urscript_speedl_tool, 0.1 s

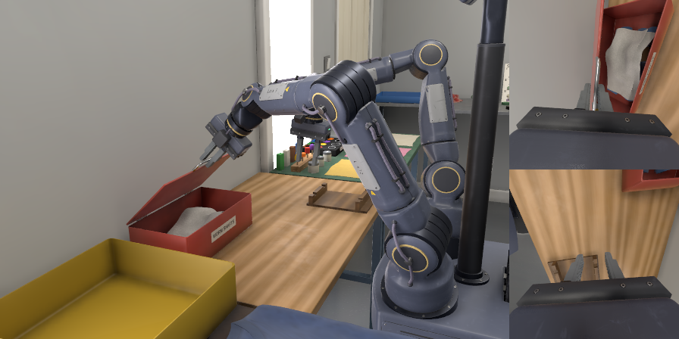R 144 378 1382, -12 99 7, -88 -14 45, 40. L -133 315 1185, -63 71 32, 62 71 -33, 13. Camera 560, -1 28 96, 100 4 0

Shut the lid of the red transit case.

speedl(in_tool([0.000, 0.000, 0.000, 0.00, 0.00, 0.00]), a=5) # right
rq_move(162) # right
speedl(in_tool([-0.001, 0.098, 0.009, 0.00, 0.00, 0.00]), a=5) # left
rq_move(225) # left
